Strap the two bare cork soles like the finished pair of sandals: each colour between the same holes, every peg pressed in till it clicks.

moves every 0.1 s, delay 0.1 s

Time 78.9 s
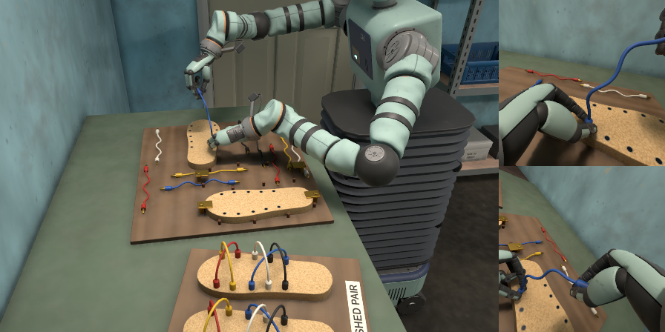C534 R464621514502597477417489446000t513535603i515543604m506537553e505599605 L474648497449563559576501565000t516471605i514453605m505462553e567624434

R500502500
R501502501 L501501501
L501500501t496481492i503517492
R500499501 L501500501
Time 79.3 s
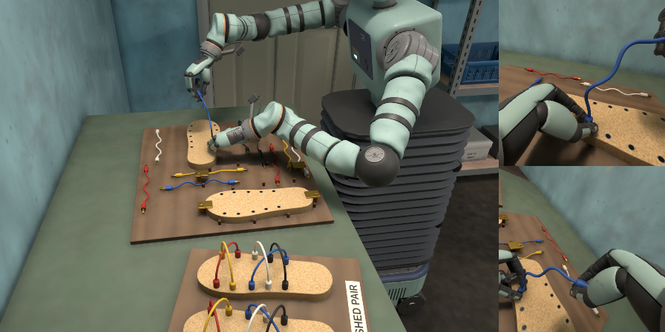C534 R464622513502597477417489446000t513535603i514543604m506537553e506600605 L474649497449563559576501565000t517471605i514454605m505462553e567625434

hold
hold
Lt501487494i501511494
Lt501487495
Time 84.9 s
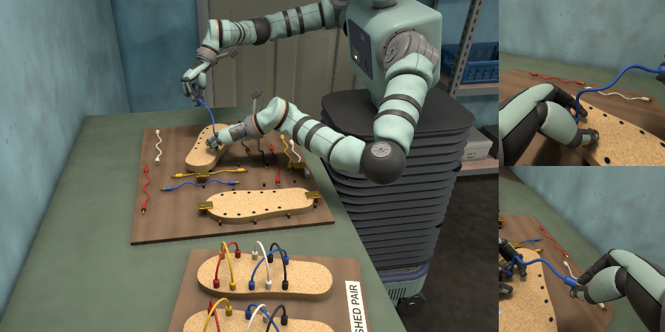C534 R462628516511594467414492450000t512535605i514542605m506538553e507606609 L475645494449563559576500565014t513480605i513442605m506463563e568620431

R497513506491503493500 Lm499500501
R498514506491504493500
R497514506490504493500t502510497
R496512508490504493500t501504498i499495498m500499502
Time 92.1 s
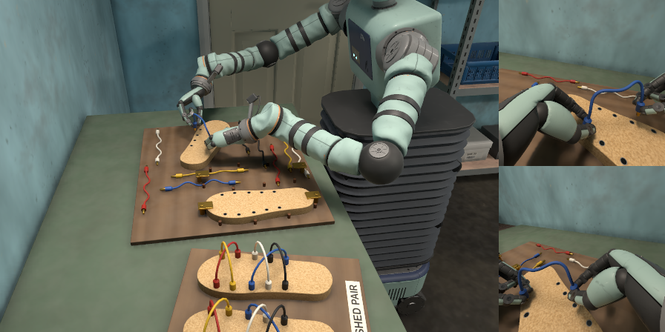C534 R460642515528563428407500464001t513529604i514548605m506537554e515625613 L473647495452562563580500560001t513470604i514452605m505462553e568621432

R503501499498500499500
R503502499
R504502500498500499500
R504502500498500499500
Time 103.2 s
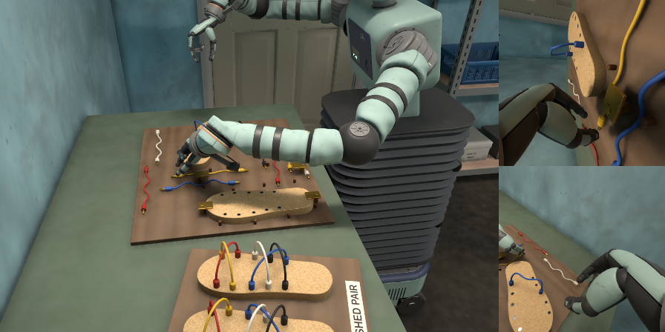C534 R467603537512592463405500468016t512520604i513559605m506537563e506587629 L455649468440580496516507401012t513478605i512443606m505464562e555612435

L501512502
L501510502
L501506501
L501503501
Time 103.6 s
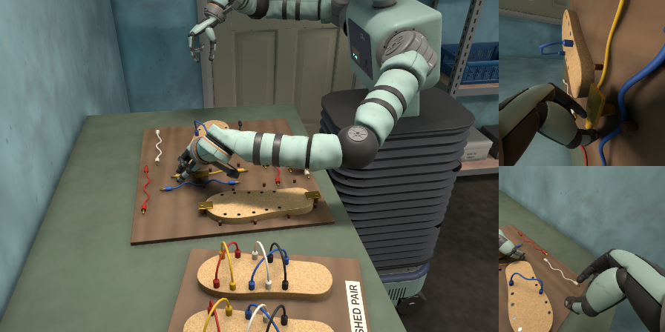C534 R467602537512592463405500468016t512520604i513559605m506537563e506587629 L455653468439579496516507402012t511478604i512443606m505464562e555614436

hold
hold
Lt502497500i500504500
Lt502495500i501506500
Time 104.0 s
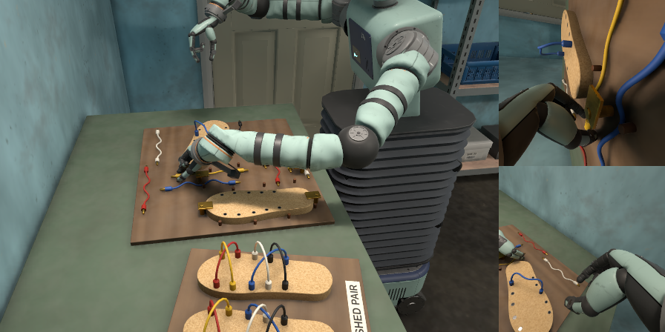C534 R467602537512592463405500468016t512520604i513559605m506537563e506587628 L455654468439579495516507402011t511478604i512444606m505464562e555614436

L500502501t502495500i501507500
Lt502495500i501507500
Lt502494500i500507500
Lt503493500i501508499
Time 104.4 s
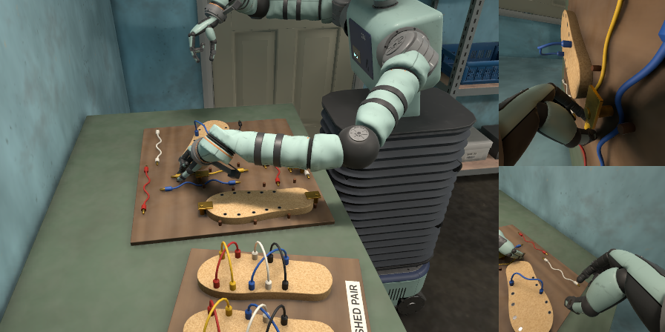C534 R467602537512592463405500468016t512520604i513559605m506537563e506587628 L455654468439579495516507402007t510476605i513451607m505464562e555614436

Lt503492500i501507499
Lt503491499
Lt503494499
Lt503490497i501509497m500500499
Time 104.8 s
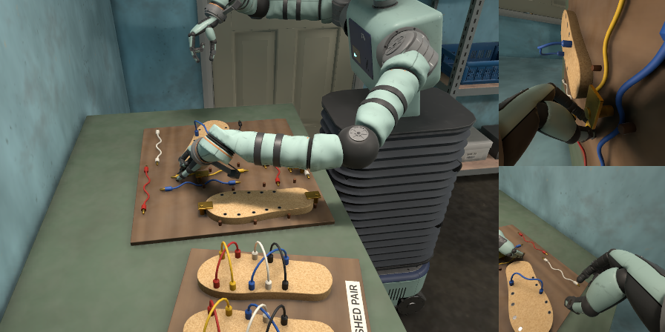C534 R467602537512592463405500468016t512520604i513559605m506537563e506587628 L455654468439579495516507402003t510474606i513454606m505464562e555614436

Lt504486496i502514495m500500497
Lt504484495i503516494
Lm500500497
Lm500500497
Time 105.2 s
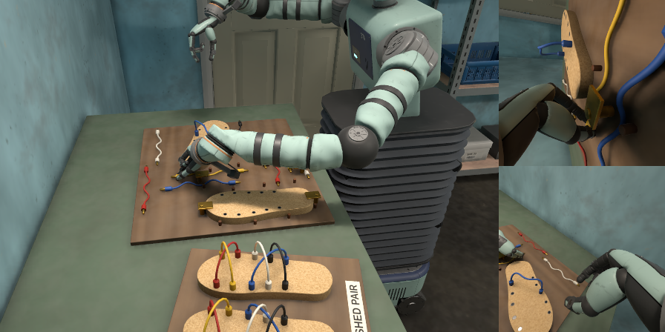C534 R467602538512592462405500468016t512520604i513559605m506537563e506587629 L455653468439579496516507402001t510472605i515455606m505463559e555614436

hold
hold
Lm500500497
L502503500
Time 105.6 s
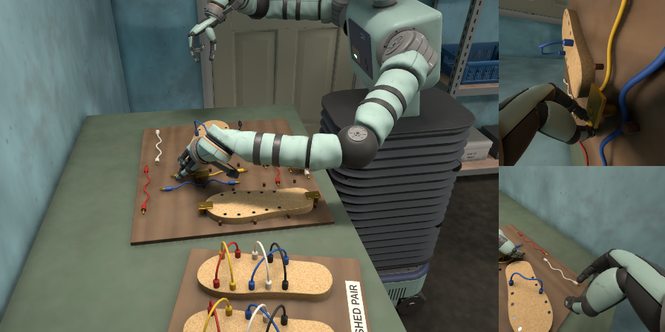C534 R467603538512592462405500468016t512520604i513559605m506537563e506587629 L454653468439579496516507402001t510472605i516455606m506463557e555614436

L502502500
L502499500t505486496m500500498
L502495500499499498500
L503488501500496497500
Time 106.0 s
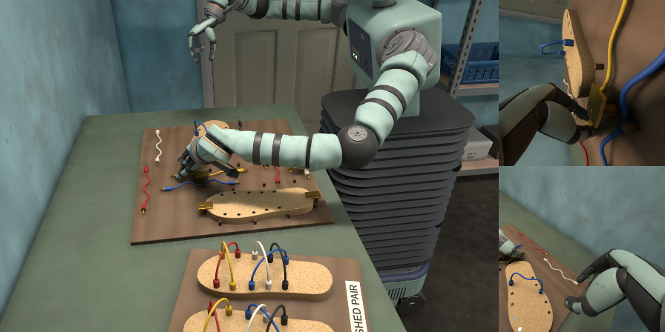C534 R467603537512592463405500468016t512520604i513559605m506537563e506587629 L455653468440580495517507402000t510472605i517455606m506463554e555613436

L504481501501494496500t505487496i500513495m500499499
L505477502501492494500t505491498i499509497e498479494
L507476503501489493500t505492498i498509497m500499500
L509476503502487492500t504491497i498511496m500500501
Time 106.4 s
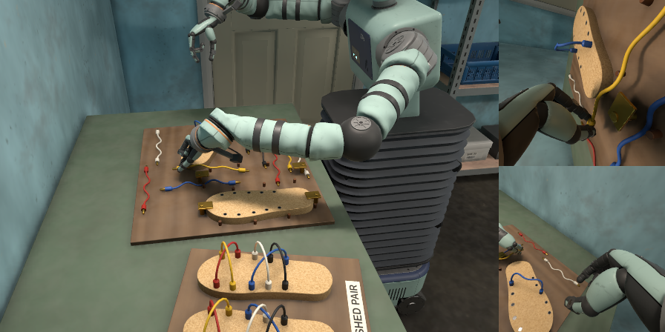C534 R467602537512592463405500468016t512520604i513559605m506537563e506587629 L457644468448585489530506405002t512473605i515454606m506462553e555605433

L511477503503486491500t503489497
L513478503504485491500t503486496i502512496m500500499
L514477503504485491500t502485495i502513495m500500499
L514477504505486491500t502484495i502514495
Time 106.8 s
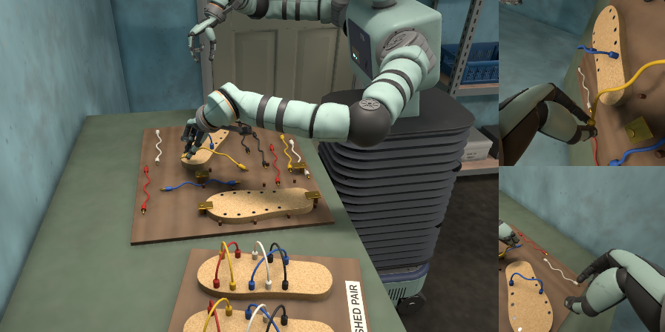C534 R467602537512592463405500468016t512520604i513559605m506537563e506587629 L462635469463592484552506414002t513474605i514455606m506462553e557594429

L514478504505486491500
L513479503506485491500
L513478504506485492500
L513479506507485493500
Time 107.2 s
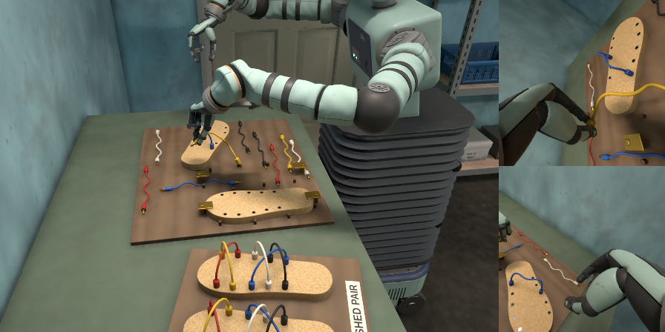C534 R467603537512592463405500468016t512520604i513559605m506537563e506587629 L468627470477596485568505427002t512473605i514455606m506462553e559588428

L511480508507485493500
L508482511507485493500
L506484515508485494500
L504485518508486494500
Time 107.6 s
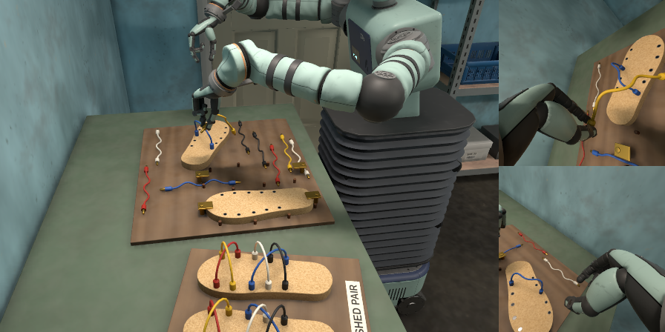C534 R467603537512592463405500468016t512520604i513559605m506537563e506587629 L472619475491599493585504448002t512473605i514455606m506462553e559581428

L503486520509486495500
L503487521509485495500t501486496i502512495
L503487522509485496500t501485496i502513495
L502486522509485497500t502484495i503514494
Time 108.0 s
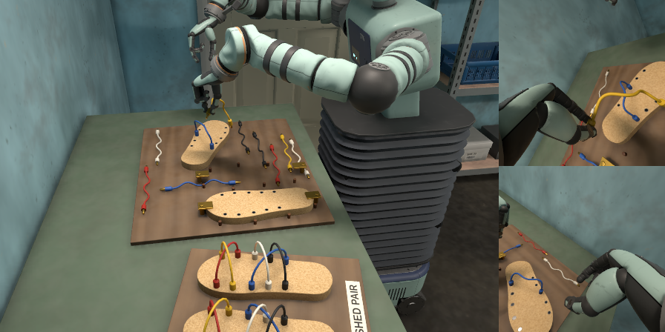C534 R467603537512592463405500468016t512520604i513559605m506537563e506587629 L473613484499600506595503469002t511473605i514455606m506462553e556578431

L503487522510485497500
L503487521510485498500
L503487521510485498500
L503487522510485498500t507486496i497513494
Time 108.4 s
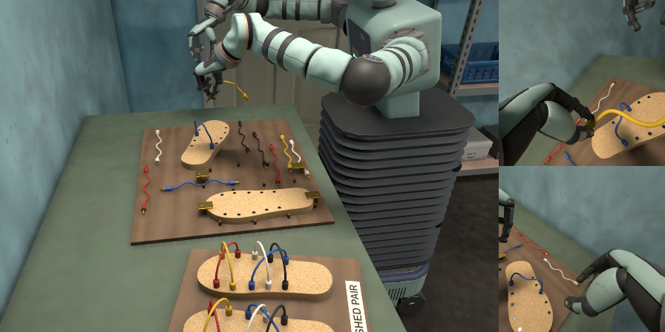C534 R467603537512592463405500468016t512520604i513559605m506537563e506587629 L474608494500598521600502492000t508470604i520457606m506462553e552575433

L503487521510485499500
L504487521510485500500t506488496i494511495
R501498501 L504488521509485501500t506491498i493508497
L504489519509487501500t507495499i495507497
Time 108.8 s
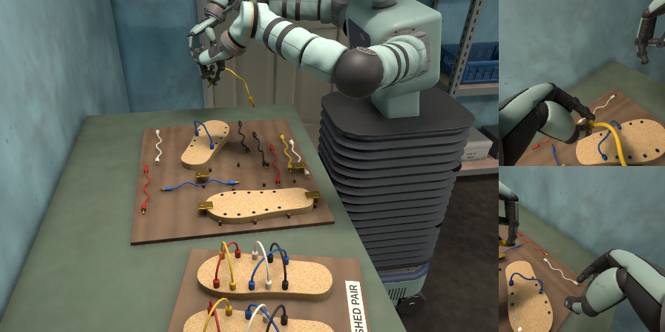C534 R467603537512592463405500468016t512520604i513559605m506537563e506587629 L475603504494594534599501516000t506470604i515454606m506462553e549573436

L503490517508488501500t507495499i500509497m500500501
L502491514506491501500m500500502
L503494510504494501500t503492498i500508497
L502496505502496501500t501491497
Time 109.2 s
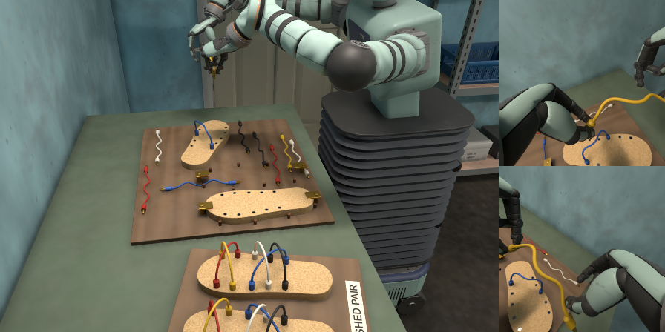C534 R467602538512592463405500468016t512520604i513559605m506537563e506587629 L476600510487590541596500530001t509473605i514454606m506463554e547571438

L501497502501498500500
L502498502
hold
hold
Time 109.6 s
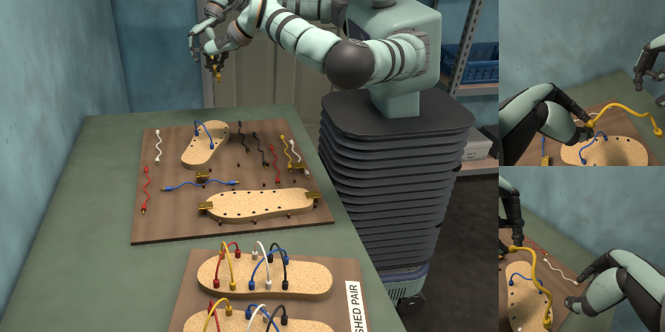C534 R467602537512592463405500468016t512520604i513559605m506537563e506587629 L476600511486590542595500531001t508472604i514454606m506462555e547571438

hold
hold
L501498500
hold
